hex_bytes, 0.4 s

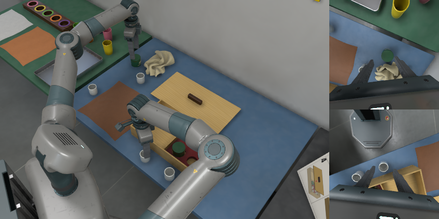R -91 1067 685, 0 100 0, -33 0 94, 67. L -165 1052 1272, 1 100 -1, 18 1 98, 78. Base. Camera 1153, -1 77 64, 100 1 0

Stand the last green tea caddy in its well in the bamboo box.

8008008008008008007A080D81081C800800800638800800800
